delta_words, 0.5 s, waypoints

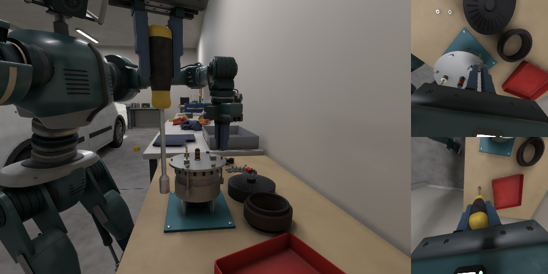R -60 -38 280, 0 100 1, 89 0 45, 29. L 46 134 558, 0 100 0, 62 0 -78, 9. Base. Camera 327, 0 19 98, 100 0 0

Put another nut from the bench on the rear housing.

R right 0 close 29 L right 1 down 18 away 2 cw 1 close 9
